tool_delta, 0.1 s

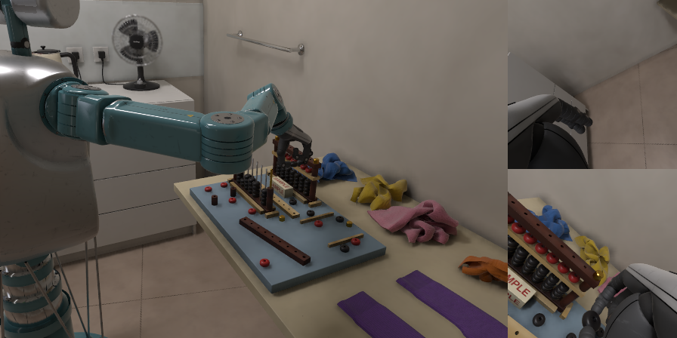R 125 427 987, 0 100 1, 90 -1 44, 9, tips 18 30 106, 18 63 108, 6 44 64. L -641 561 1308, -8 99 -11, -60 -14 -79, 96, tips 15 12 123, 21 -106 124, 4 -106 125. Base. Camera 1385, 2 40 92, 100 -4 0

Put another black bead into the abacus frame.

R550480495501500499491t500504498i501494498m500501498 L500500500
